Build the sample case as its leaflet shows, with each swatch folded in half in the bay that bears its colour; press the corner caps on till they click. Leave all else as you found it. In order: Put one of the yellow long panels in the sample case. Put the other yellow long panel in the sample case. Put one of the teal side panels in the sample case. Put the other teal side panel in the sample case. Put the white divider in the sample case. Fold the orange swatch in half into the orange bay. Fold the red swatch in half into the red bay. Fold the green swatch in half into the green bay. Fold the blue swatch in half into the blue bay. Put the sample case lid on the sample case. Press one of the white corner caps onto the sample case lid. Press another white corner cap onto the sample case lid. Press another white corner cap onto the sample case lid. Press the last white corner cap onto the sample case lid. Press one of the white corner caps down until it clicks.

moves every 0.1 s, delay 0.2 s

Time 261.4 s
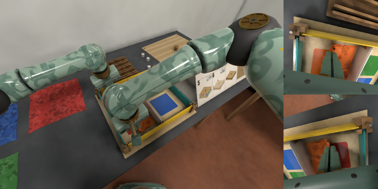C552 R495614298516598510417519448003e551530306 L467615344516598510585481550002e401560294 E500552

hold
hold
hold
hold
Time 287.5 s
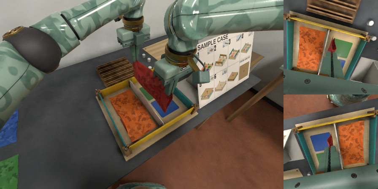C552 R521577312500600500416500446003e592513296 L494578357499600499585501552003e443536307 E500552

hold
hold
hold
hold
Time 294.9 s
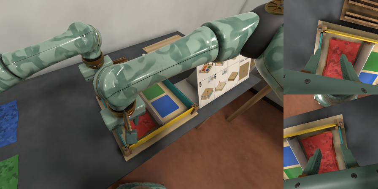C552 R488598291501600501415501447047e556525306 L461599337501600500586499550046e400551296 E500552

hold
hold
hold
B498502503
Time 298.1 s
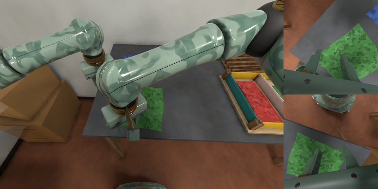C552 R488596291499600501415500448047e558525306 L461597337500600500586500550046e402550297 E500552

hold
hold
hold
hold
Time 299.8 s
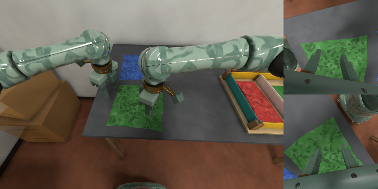C552 R509603313500600500457500410047e581537304 L466604334499600499545501590046e404549298 E500552

R522510522500483500500 L504509499500483500500
R516516521500488499500 L504516502500488500500
R509523517500493499500 L503523504500493500500
R503523512 L502523506
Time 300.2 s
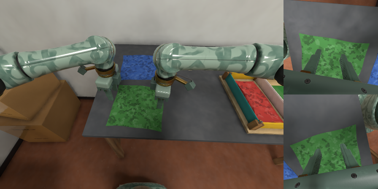C552 R519606324500600500483500401047e588543301 L469607333499600499519501598046e405549299 E500552

R501519508 L500519506
R500510503 L500510503
R500503500
hold
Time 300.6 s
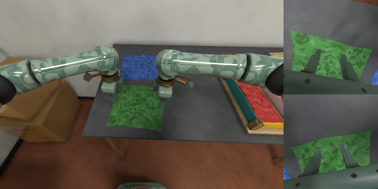C552 R522615330501600500489500401047e587549301 L470617335499600499512501599046e408555299 E500552

hold
R500501500 L500502500
R500504500 L499505500
R499507499 L499508500
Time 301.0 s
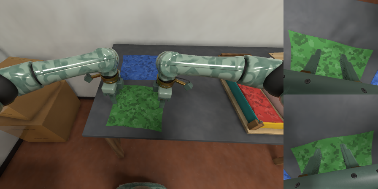C552 R522616330501600500489500401047e587550301 L470617335499600499513501599046e408555299 E500552

R499509499501500500500 L498509500
R500511500 L498510501
R500511500 L498511501501501500500
R500511500 L499512500
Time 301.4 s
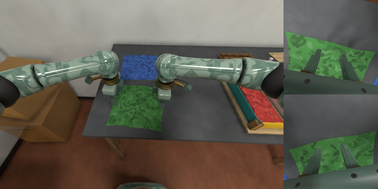C552 R522619330501600500489500401047e587552300 L469621335499600499513501599046e408557298 E500552

R500511499 L498511500
R500510499 L499510500
R500509499 L500509500
R500507499 L500507500
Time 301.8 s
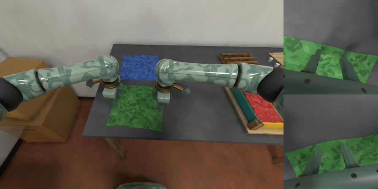C552 R521624330501600501489501401047e586555300 L468626336499600500513500599046e408560297 E500552

R500505500 L500504500
L500502500
hold
R500501500
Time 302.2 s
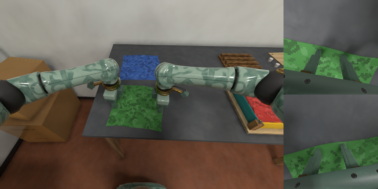C552 R521627330501600501489501401047e585557300 L468629336500600500513500599046e409562297 E500552

hold
hold
hold
R500501500500501500490 L500502500500500500490
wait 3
R500501500501500500490 L499502499500500500490
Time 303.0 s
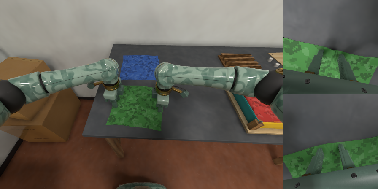C552 R521627330501600500489500401037e585557300 L469629336499600500513500599036e409562297 E500552

hold
R501501500500500500497
hold
L500502500500500500497
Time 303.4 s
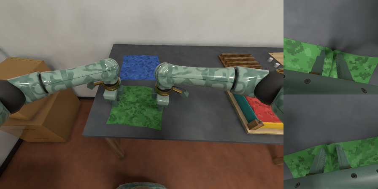C552 R521627330500600501489501401027e585557300 L468629336499600500513500599027e409562297 E500552

R501501501500500500492 L499502500500500500490
hold
R500501501500500500497 L499502500500500500497
R500501501501500500492
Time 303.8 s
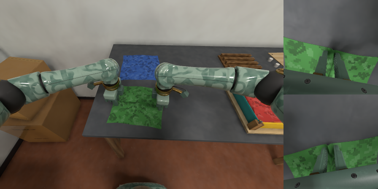C552 R521627330500600501489501401017e586557300 L469629336500600500513500599017e409562297 E500552

hold
R501501500500500500509
hold
R500501500500500500492 L499502499500500500494
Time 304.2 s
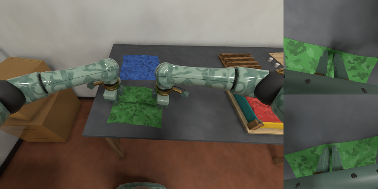C552 R521627330500600501489501401007e586557300 L468629336500600500513500599015e409562297 E500552

hold
L500502499500500500497
hold
R501501500500500500495
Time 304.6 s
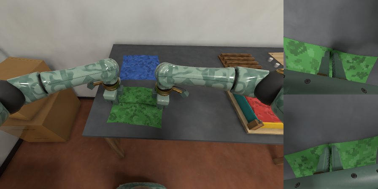C552 R521627330500600501489501401007e586557300 L468629336500600500513500599008e408562297 E500552

hold
hold
hold
hold
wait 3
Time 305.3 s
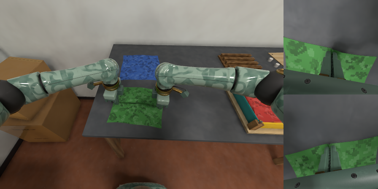C552 R521627330500600501489501401003e586557300 L469629336500600500513500599003e409562297 E500552

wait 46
R500495500 L499496499
R500488500 L499489499
R500480500 L500480500
R500475499 L501474499
R500471500 L501471499
R500470500 L500470500
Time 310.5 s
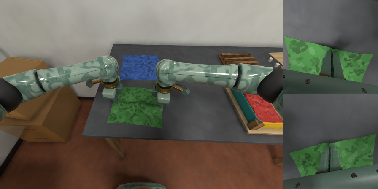C552 R521623330500600501489501401003e586554300 L468624336500600500513500599003e408559297 E500552

R500469500 L500470500
R500469500 L500470499
R500470499 L500470499
R499470499 L500470499
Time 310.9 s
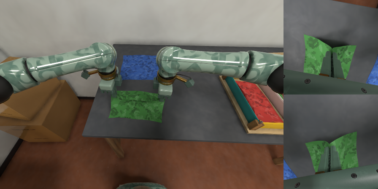C552 R521610330500600501489501401003e588546301 L468612336500600500513500599003e406552299 E500552

R499470499 L500470500
R499470498500501500500 L500470500500501500500
R499473494500505500500 L501473503500505500500
R498477489500510500500 L502477506499510500500
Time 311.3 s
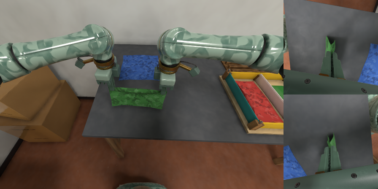C552 R521597330500600501489501401003e588538301 L468599336500600500513500599003e405544300 E500552

R498481486500513500500 L502481508499513500500
R497483485499513500500 L502483509500513500500
R495484484499513500500e499488499 L502484509501513500500
R494485484500513500500e498488499 L503486508500513500500
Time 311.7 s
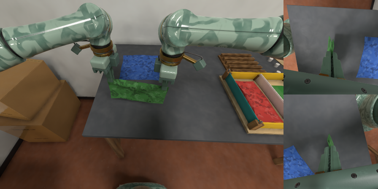C552 R521587326500600501476501403003e589529301 L469589339500600499526501597003e407538301 E500552

R494487485500513500500e499485498 L504487508500514501500
R494489485499513500500 L505488508500514500500
R494490485499514500500 L505490508500513500500
R493491486500514500500 L505492508500513500500
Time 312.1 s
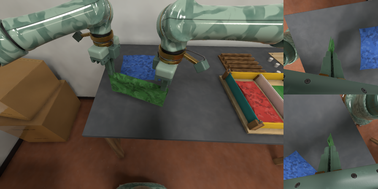C552 R519581320501600501458501409003e589523300 L470583342499600499544501590003e411536302 E500552

R492492487500513500500 L507493507501513500500
R491494487500513500500 L507494506501513500500
R491495487500513500500 L507495506500513500500
R491495487500513501500 L508496506500513500500
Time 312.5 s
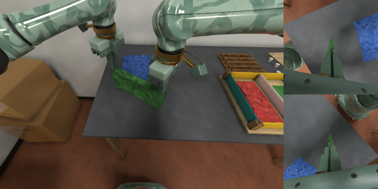C552 R516578314501600500441501420003e586517299 L473579346499600499561501579003e415535304 E500552

R490496488499513501500 L509496505500513500500
R490497488499513500500 L509497505500513500500
R490499490500512500500 L508498504500512500500
R491499491500511500500 L507499503501511500500
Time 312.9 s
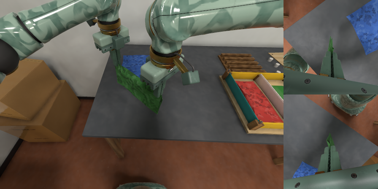C552 R512576308500600500426500433003e583512299 L476577349499600499575501566003e420536305 E500552

R493499493500508500500 L506499502501508500500
R495499495500506500500 L505500501500505500500
L502500501500503500500
hold
